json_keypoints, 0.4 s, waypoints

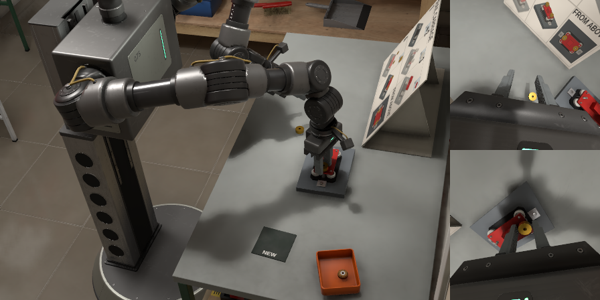R 625 -57 65, 0 0 -100, -34 -94 0, 31. L 496 176 117, 55 45 -70, 64 -77 1, 44. Base. Camera 909 -1240 1268, -32 66 -68, 93 34 -10
{"right": {"points": [624.9, -56.1, 184.9, 633.3, -32.7, 64.9, 616.2, -80.3, 65.0]}, "left": {"points": [430.4, 122.1, 201.5, 516.9, 151.8, 117.5, 475.8, 201.2, 117.2]}, "base": [0.0, 0.0, 0.000]}

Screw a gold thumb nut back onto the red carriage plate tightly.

{"right": {"points": [624.1, -56.0, 185.1, 610.4, -35.3, 65.0, 638.1, -77.6, 65.2]}, "left": {"points": [430.4, 122.3, 201.2, 516.9, 151.9, 117.2, 476.0, 201.4, 117.0]}, "base": [0.5, 0.0, -0.001]}
